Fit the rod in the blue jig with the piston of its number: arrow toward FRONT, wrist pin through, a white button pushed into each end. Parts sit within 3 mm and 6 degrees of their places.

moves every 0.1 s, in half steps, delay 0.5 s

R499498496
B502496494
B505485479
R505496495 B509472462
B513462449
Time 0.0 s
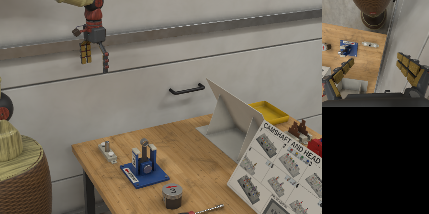C526 R435673698500600500436500577132e358576631

B514458443
B513462447
B510471460
B505484479
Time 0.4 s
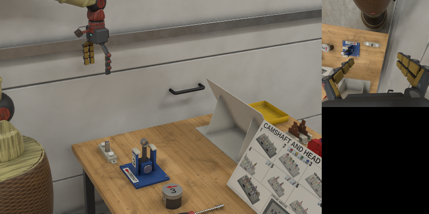C526 R448672687501600500442501582132e365576627

hold
hold
hold
hold
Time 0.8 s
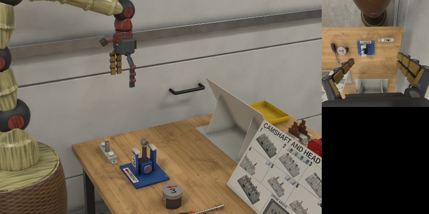C526 R470673662500600501454499589132e379576615

hold
hold
hold
hold
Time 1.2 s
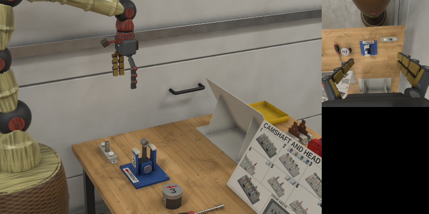C526 R469672663501600500454500589132e380576614

hold
R512508483500492500472
R528522462500482500500
R545534441500474500500
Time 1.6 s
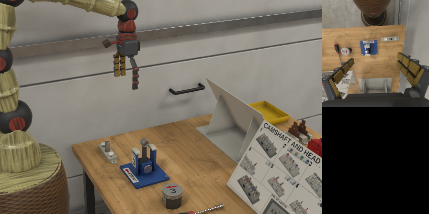C526 R469672662500600500454500589132e380576614

R554542429500468500500
R559548423500464500500
R559548423500464498500
R559548423500464498500
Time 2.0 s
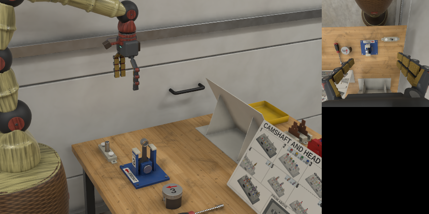C526 R473676658500600500446500584132e382577614

R559548423500462498500
R559548423498462499500
R559550423497464497500
R556552426499464496500
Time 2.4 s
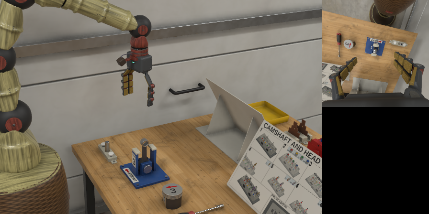C526 R485685644499600501428499570109e391578615

R553556431500464498500
R548562438498464499500
R542568446498462499500
R536572454499462496500
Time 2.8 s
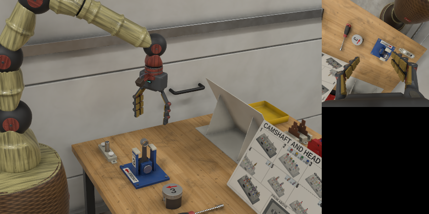C526 R498696628499600501412499547104e404582614

R529574462499462496500
R521580470500464498500
R517584477500464498500
R512584483499464496500
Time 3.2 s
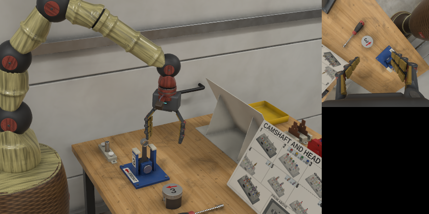C526 R509710614498600500402498521104e419588611

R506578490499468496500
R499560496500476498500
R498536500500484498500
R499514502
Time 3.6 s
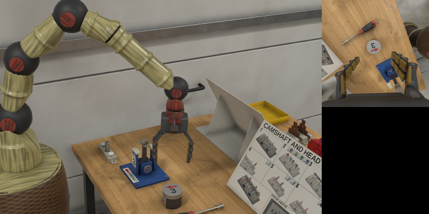C526 R515728607499600501400499493104e431596608

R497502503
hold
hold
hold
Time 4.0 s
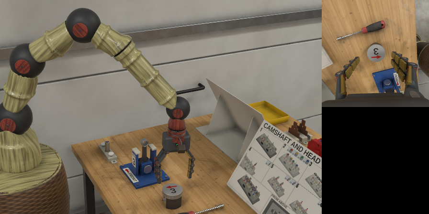C526 R516742605499600500403500474104e438602607

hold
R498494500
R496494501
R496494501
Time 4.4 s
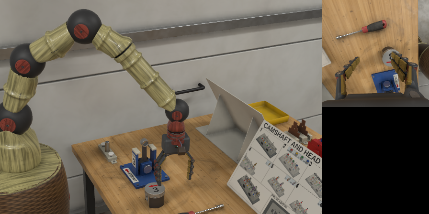C526 R516743605500600500403500474104e438602607

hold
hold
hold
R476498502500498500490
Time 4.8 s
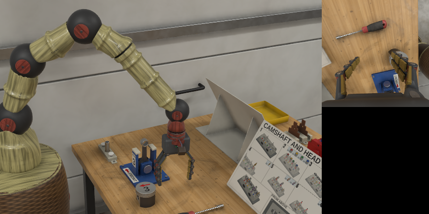C526 R516742605500600500403500474104e438602607

R451500502500496500500
R423500505500492500500
R404504506500490500500
R406512505498492500500
R420524504499494502500
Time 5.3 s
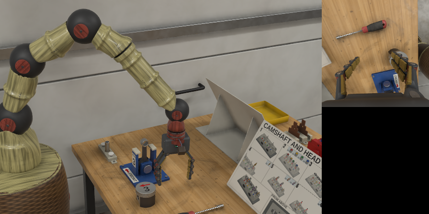C526 R513743605500600500404500473104e437601608

R453542504500496502500
R480554503
R494548501
R498534499
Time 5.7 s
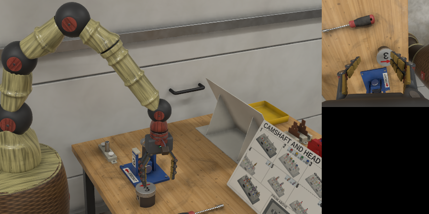C526 R494745606501600500406501467094e427596608

R496514499
hold
R496496501
hold
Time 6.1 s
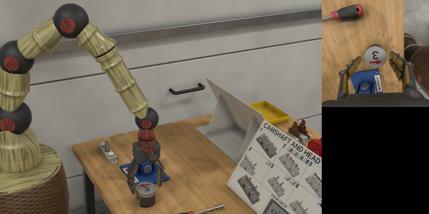C526 R490755607500600500406500466094e430600608

hold
hold
R498496500500500500466
hold
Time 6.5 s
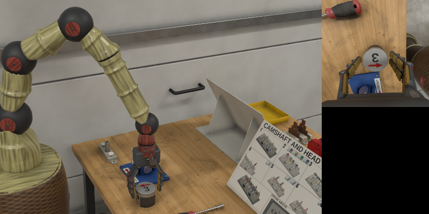C526 R490757607500600500406500466094e431601608

hold
hold
hold
hold
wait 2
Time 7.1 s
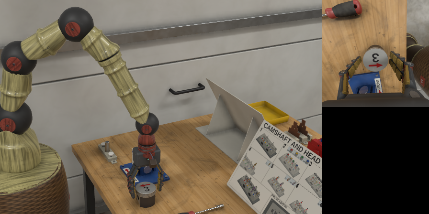C526 R490757607500600500406500466094e432601608

hold
hold
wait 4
R498488500500502500500
R498470500500506500500
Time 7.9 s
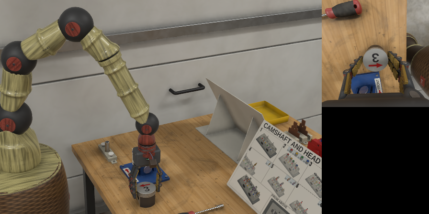C526 R490757607500600500406500466075e432601608

R498448500500516498500
R498428499500528498500
R496418501500534500500
R498418500500536502500
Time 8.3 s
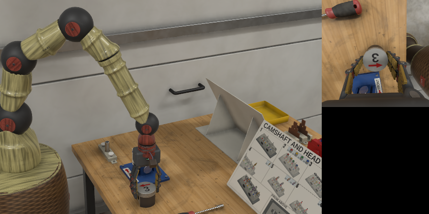C526 R490757607500600500406500466074e431601608

R500420502499536502500
R500424502498536500500
R498428507500536500500
R495434514500536500500
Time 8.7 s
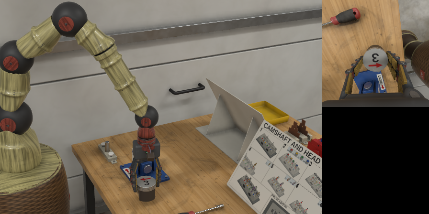C526 R490746606501600500402501481074e422594608

R497442519500536500500
R497448528500536500500
R497454536500536500500
R496460542500536500500
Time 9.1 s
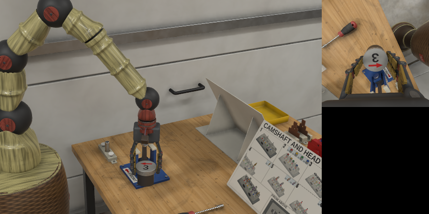C526 R490730607500600499400500508074e412588609

R494468551500536502500
R494476557502534500500
R492484566502534500500
R492490574500536500500
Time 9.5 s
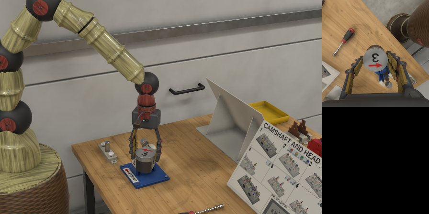C526 R490717613500600499408500538074e406584611

R491492579500536500500
R491496579502536500500
R492498574502534500500
R493498570502532500500
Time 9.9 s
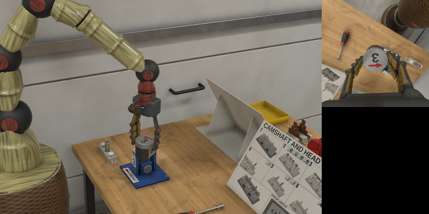C526 R489713623500600499419500559074e403583614

R494498557502526500500
R495498538502518501500
R497496521502510501500
R498496507502504500500
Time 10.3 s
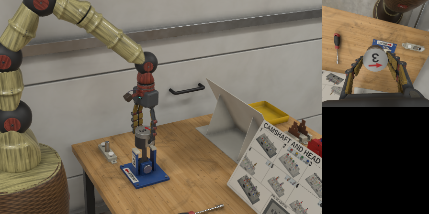C526 R488712641500600499438501579074e404584619

hold
hold
hold
hold
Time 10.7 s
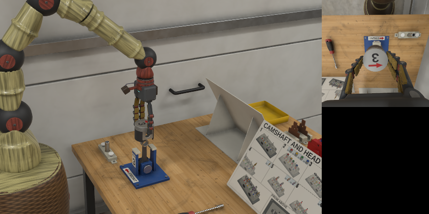C526 R487713653499600500453500588074e406584622

hold
R501496496
hold
hold
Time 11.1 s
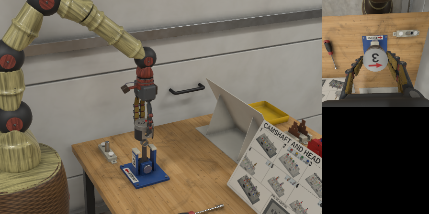C526 R487713653500600500454500589074e405584622

hold
R500508498
R500520498502502500500
R500530498
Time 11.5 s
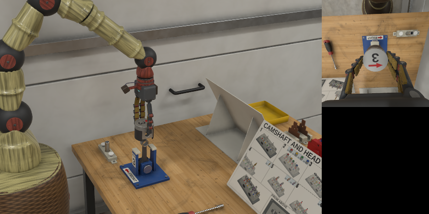C526 R487713652500600500454500589074e406584622

R500532498
R500532498
R498528499
R498522499
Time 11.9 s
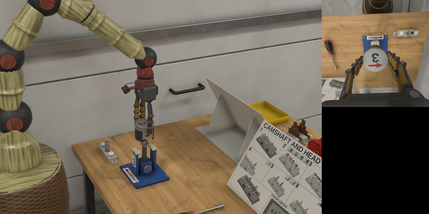C526 R487715652500600500454500589074e407585622

R498514499
R500504498
hold
hold
